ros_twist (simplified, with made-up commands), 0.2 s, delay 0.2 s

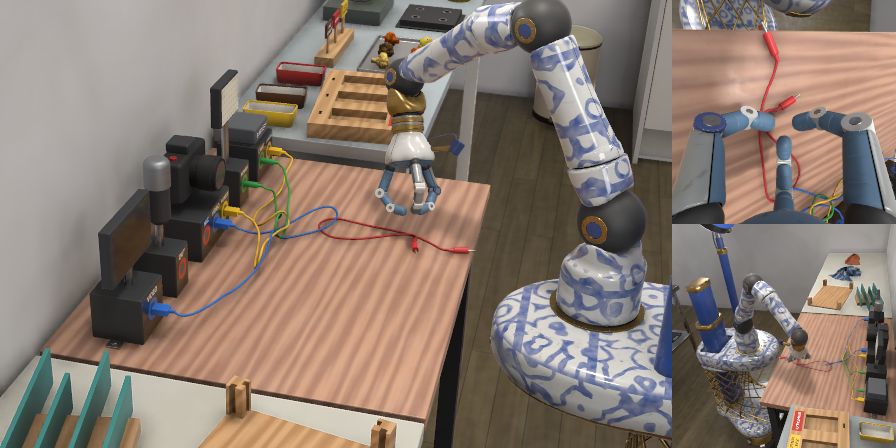R 404 -105 53, -21 49 -85, 62 74 27, 22, tips 0 -19 132, 16 9 133, -17 10 133. Base. Camera 135 1695 989, 20 -86 -47, -97 -24 3

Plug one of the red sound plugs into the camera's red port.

twist: {linear: {x: -0.024, y: 0.030, z: -0.064}, angular: {x: 0.00, y: 0.00, z: 0.05}}
gripper: {position: 0.022}
thumb: {thumb_x: 0.000, thumb_y: 0.000, thumb_z: 0.000}
index: {index_x: 0.000, index_y: 0.000, index_z: 0.000}
middle: {middle_x: 0.000, middle_y: 0.000, middle_z: 0.000}
cmd_vel: {linear: {x: 0.000, y: 0.000}, angular: {z: 0.00}}
